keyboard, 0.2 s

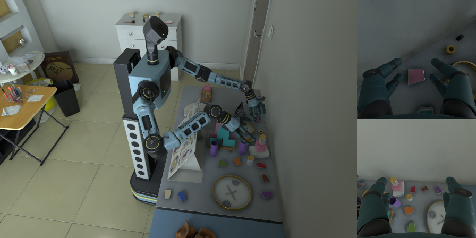R 313 841 846, 82 57 -6, -7 0 -100, 112, tips 19 -66 131, 19 66 131, -19 66 131, -19 -66 131. L 514 1092 1253, 45 81 -38, -64 0 -77, 57, tips 19 37 131, 19 -37 131, -19 -37 131, -19 37 131. Base. Camera 1926, -2 66 75, 100 3 0

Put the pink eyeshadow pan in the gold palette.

L> d1 f5 x2 thumb 0 -3 0 index 0 3 0 middle 0 3 0 ring 0 -3 0
